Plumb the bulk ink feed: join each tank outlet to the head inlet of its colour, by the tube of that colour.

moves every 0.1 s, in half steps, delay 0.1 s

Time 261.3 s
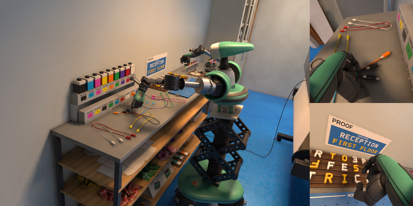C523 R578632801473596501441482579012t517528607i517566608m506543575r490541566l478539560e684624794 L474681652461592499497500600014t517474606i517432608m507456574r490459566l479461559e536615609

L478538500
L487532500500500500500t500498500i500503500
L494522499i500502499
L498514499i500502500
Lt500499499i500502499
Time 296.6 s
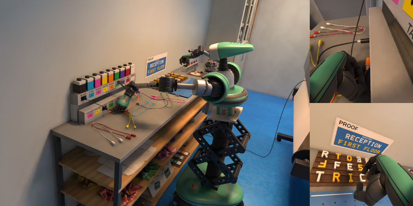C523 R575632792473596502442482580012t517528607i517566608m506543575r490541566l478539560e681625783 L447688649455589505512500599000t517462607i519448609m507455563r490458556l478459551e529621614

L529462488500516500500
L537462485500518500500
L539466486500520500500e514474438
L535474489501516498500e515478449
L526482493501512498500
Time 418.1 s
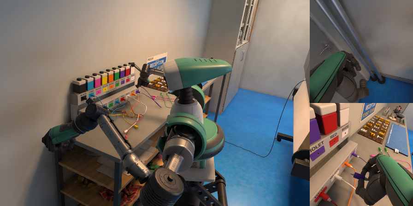C523 R481653683465592515541501591000t518536605i518558607m507545563r490542556l478542551e570619632 L423632442478596516595517525013t517473607i517433608m506456574r490460566l479461560e513618382

R450506533500510500500
R469506520
R485506512
Rt504522485i505479485m500501499r499501499
Rt503518489i504482489m500501498r500501498l500501499
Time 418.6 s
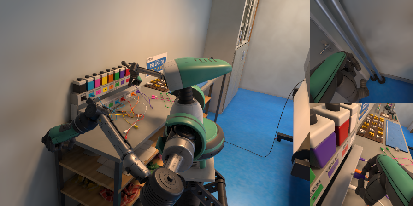C523 R469654690467592519551501586000t518536605i518558607m507545563r490542556l478542551e553621634 L423633442478596516595517525013t517473607i517433608m506456574r490460566l479461560e513618382

Rt502514492i503486492r500501498l500501498
Rt502512494i503488493l500500499
R489498503501500498500m500500501l501499500
R473498513498500495500
R464498518r500500501l501499501
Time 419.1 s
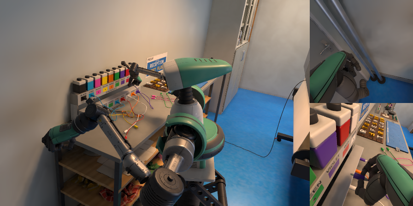C523 R468654691467593519551500586002t518535606i518558607m507546561r490544554l478543549e552621634 L423632442478596516595517525013t517473607i517433608m506456574r490460566l479461560e513618382

R464498518497500496500
R472498515499500497500
R481498511
R489498508e483492498
R493498505
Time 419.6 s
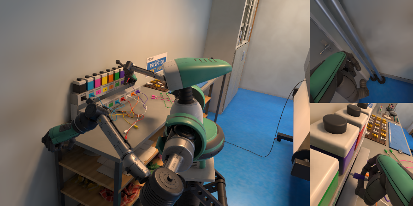C523 R460654695470594517551500586002t518535606i519557607m506546562r490543555l478542550e540622633 L423633442478596516595517525013t517473607i517433608m506456574r490460566l479461560e513618382

R492498503
R492500503
R487500503
R483500503t503516491i503485491
R483500503t504518490i504483489
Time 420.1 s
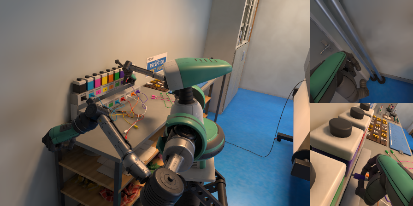C523 R458654696470594517551500586002t517535605i518558607m506546562r490543555l478542550e538621632 L423632442478596516595517525013t517473607i517433608m506456574r490460566l479461560e513618382

Rt504521488i504481487
Rt505523486i505479485
Rt506525484i506477483
Rt506526482i506476481
R486502502500502500500
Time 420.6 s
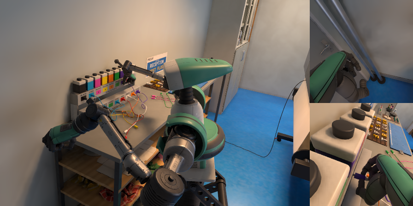C523 R458654696470594518551500586001t516536605i518558607m506546562r490543555l478542550e537621632 L423632442478596516595517525013t517473607i517433608m506456574r490460566l479461560e513618382

R480504503500506500500
R475504505500508500500
R470504505500508500500
R470504505500506500500
hold
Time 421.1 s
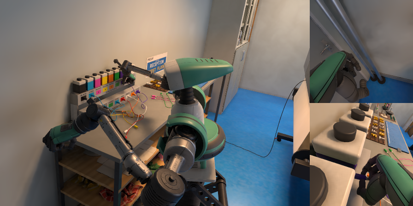C523 R456654697471594520556500583000t515537605i518558607m506546562r490543555l478542550e532621631 L424632442478596516595518525013t517473607i517433608m506456574r490460566l479461560e513618382

hold
hold
R487504503500492500500
R496502500498486499500
R501500498499486497500
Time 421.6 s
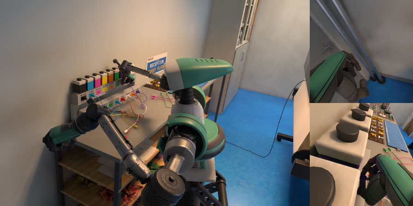C523 R456654697471594520557500582000t514537605i518558607m506546562r490543555l478542550e532621631 L424632442478596516595518525013t517473607i517433608m506456574r490460566l479461560e513618382

R504500497499488497500
R504500497500490500500
hold
Rt503522485i505478485
Rt502518489i504481489m500500499r499501499l500501499
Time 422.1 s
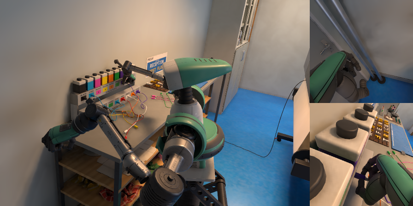C523 R456654697469594517549500587000t517537605i518558607m506546562r490543555l478542550e537621632 L423633442478596516595517525013t517473607i517433608m506456574r490460566l479461560e513618382

R501500498498500499500t501513493i502487493
R500500500t501505498i501495498r500500499l500500499
Rt500499500i498499499m500500501r501499501l500499501
R496498500i495500499m500500501
R496500500t500499499i498501499
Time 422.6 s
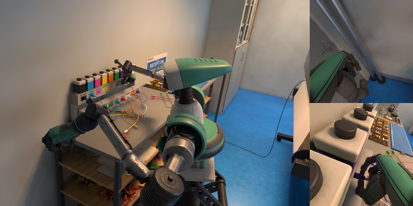C523 R457654697470594517550501587003t518535606i520559608m506546561r490543555l478542550e537621632 L423632442478596516595517525013t517473607i517433608m506456574r490460566l479461560e513618382

Rt500498499i499501499
Rt500494500i499505499m500499502r500500501l501500501
Rt500492502i499506500m500498506r499499502
Rt500495501m500498507r499498506l501498505
Rm500499507r500499504l500499504
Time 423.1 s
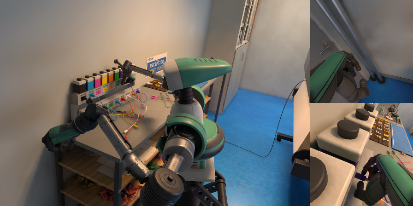C523 R456654697470594517549501587011t517529606i518565607m506544565r490543557l478542551e536621632 L423633442478596516595517525013t517473607i517433608m506456574r490460566l479461560e513618382

Rm500500506r500497504l500498506
R502500501r500498504
R504500502l501499503
Rm500500501l501500502
Rr500501501
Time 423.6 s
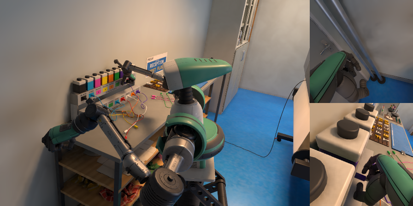C523 R456654697470594517549500587013t517527606i517567607m506543573r490539564l478539558e537621632 L423633442478596516595517525013t517473607i517433608m506456574r490460566l479461560e513618382

Rr500501501
Rr500501501
R503494495
R511486488
R515478465
R518470438
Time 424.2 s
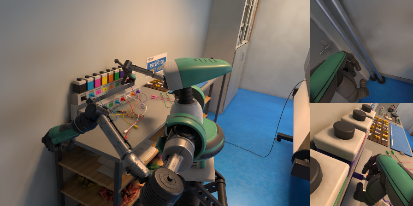C523 R458652695470594517550500587013t517527606i517567607m506543574r490540566l479539560e538621632 L423633442478596516595517525013t517473607i517433608m506456574r490460566l479461560e513618382

R514466415501488498500
R507466403501464494500
R501470397503448490500
R497474395505442491500
R495478394504440493500
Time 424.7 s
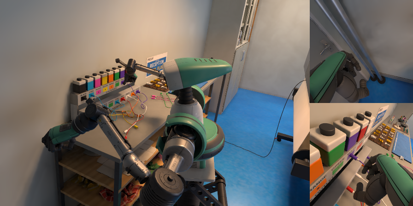C523 R460644671470595512525496597013t517527606i517567607m506543574r490540566l479539560e551620634 L423633442478596516595517525013t517473607i517433608m506456574r490460566l479461560e513618382

R492478393504438493500
R490480392505440494500
R489480393507440495500
R489482393507440495500
R487482393506440496500
